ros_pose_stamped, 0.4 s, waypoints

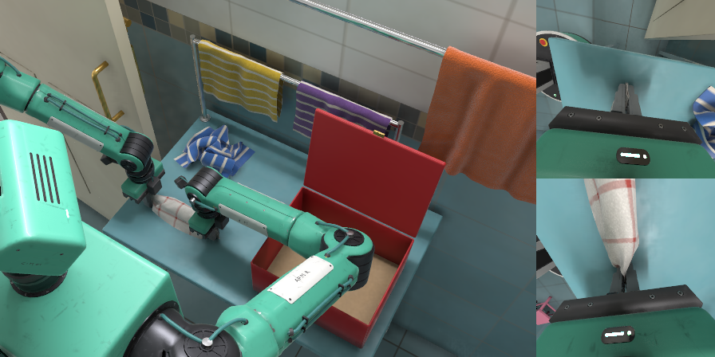R 466 52 15, 0 1 -100, 100 2 0, 5. L 459 250 15, -1 1 -100, 100 2 -1, 4. Base. Camera -87 -480 1328, 48 31 -82, 53 -85 -1
right_pose: {position: {x: 0.4660, y: 0.0519, z: 0.0152}, orientation: {x: -0.701, y: -0.713, z: -0.001, w: 0.003}}
right_gripper: {position: 0.0046}
left_pose: {position: {x: 0.4590, y: 0.2504, z: 0.0151}, orientation: {x: -0.702, y: -0.712, z: 0.002, w: 0.006}}
left_gripper: {position: 0.0036}
base: {forward: 0.0000, left: 0.0000, turn_left: 0.000}

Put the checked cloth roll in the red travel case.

right_pose: {position: {x: 0.4656, y: 0.0519, z: 0.0295}, orientation: {x: -0.701, y: -0.713, z: -0.002, w: 0.003}}
right_gripper: {position: 0.0041}
left_pose: {position: {x: 0.4591, y: 0.2497, z: 0.0301}, orientation: {x: -0.702, y: -0.712, z: 0.001, w: 0.006}}
left_gripper: {position: 0.0037}
